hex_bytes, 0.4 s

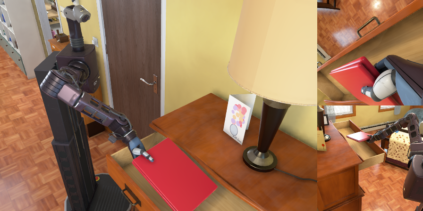R -28 740 704, 80 2 -60, -2 100 2, 16, tips 12 25 104, 17 54 106, 3 54 105, -11 52 102, -23 49 92. Camera 1998, 0 56 83, 100 0 0

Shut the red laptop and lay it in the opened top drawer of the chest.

785B039525B78D084CFD8800800800800800800800800800800800800800800800
